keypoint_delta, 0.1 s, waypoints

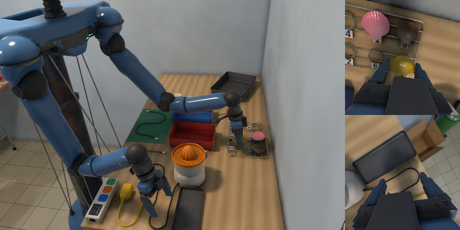R -96 819 663, 29 94 -18, -51 0 -86, 94. L 266 832 1027, 20 98 -4, -19 0 -98, 68. Base. Camera 1700, -4 55 84, 100 7 0

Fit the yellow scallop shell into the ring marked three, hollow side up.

R500501500 L499506500503500504501500496 B500500500
